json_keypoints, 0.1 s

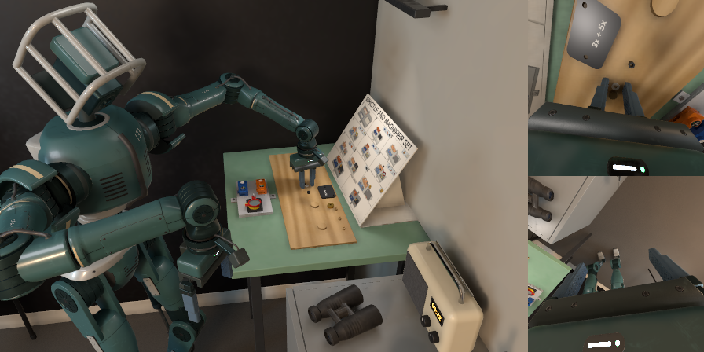R 495 -223 260, 0 0 -100, 0 -100 0, 110. L 402 534 20, 0 0 -100, -69 -73 -1, 26. Base. Camera 871 -718 904, -38 75 -54, 90 43 -4
{"right": {"points": [494.6, -222.9, 379.8, 494.7, -157.9, 259.8, 494.6, -287.9, 259.8]}, "left": {"points": [401.0, 534.0, 140.0, 385.6, 517.6, 19.9, 417.4, 551.3, 20.2]}, "base": [0.0, 0.0, 0.000]}

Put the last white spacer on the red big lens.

{"right": {"points": [494.7, -222.8, 379.9, 494.8, -157.8, 259.9, 494.8, -287.8, 259.9]}, "left": {"points": [401.0, 534.0, 140.0, 386.6, 518.7, 19.9, 416.4, 550.2, 20.2]}, "base": [0.0, 0.2, 0.000]}
